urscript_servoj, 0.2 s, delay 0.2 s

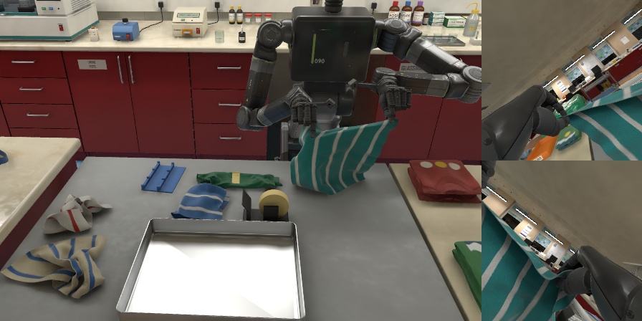R joints 12 14 -29 126 143 48 -137, 515 -109 985, 84 2 -54, 54 1 84, 0, tips 18 38 125, 19 51 126, 6 45 63, -10 43 56, -22 42 51. L joints 66 45 -81 134 -18 -85 84, 498 118 1026, 77 -2 -63, -63 3 -77, 0, tips 17 -40 124, 17 -54 124, 7 -45 63, -10 -43 56, -22 -42 51. Torso joints 276. Base. Camera 1579 -262 1520, -86 -4 -51, -5 100 0
servoj([0.2173, 0.2378, -0.5136, 2.1993, 2.4897, 0.8357, -2.3830]) # right
rq_move(255) # right
set_thumb([0.018, 0.038, 0.125]) # right
set_index([0.019, 0.051, 0.126]) # right
set_middle([0.006, 0.045, 0.063]) # right
set_ring([-0.010, 0.043, 0.056]) # right
set_little([-0.022, 0.042, 0.051]) # right
servoj([1.1590, 0.7840, -1.4166, 2.3446, -0.3103, -1.4867, 1.4644]) # left
rq_move(255) # left
set_thumb([0.017, -0.040, 0.124]) # left
set_index([0.017, -0.054, 0.124]) # left
set_middle([0.007, -0.045, 0.063]) # left
set_ring([-0.010, -0.043, 0.056]) # left
set_little([-0.022, -0.042, 0.051]) # left
set_torso([0.276])
set_base([0.000, 0.000, 0.0000])

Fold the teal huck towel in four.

servoj([0.3928, 0.2238, -0.5039, 2.1284, 2.6164, 0.9193, -2.4499]) # right
set_thumb([0.017, 0.055, 0.119]) # right
set_index([0.019, 0.036, 0.120]) # right
set_ring([-0.010, 0.044, 0.056]) # right
servoj([1.2748, 0.7552, -1.3501, 2.2536, -0.1216, -1.4461, 1.4174]) # left
set_thumb([0.017, -0.051, 0.120]) # left
set_index([0.018, -0.044, 0.121]) # left
set_ring([-0.010, -0.042, 0.056]) # left
set_little([-0.021, -0.042, 0.051]) # left
set_base([0.000, 0.000, -0.0001])
